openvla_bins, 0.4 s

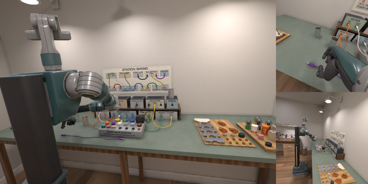R -561 270 1019, -38 88 29, 19 -24 95, 14, tips 17 26 107, 17 68 108, 6 43 74, -10 40 66, -21 39 60. Base. Camera 529, -6 -98 -21

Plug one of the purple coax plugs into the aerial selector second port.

131 147 137 128 130 128 37 128 128 128 128 128 128 128 128 128 128 128 128 128 128 128 128 128 128
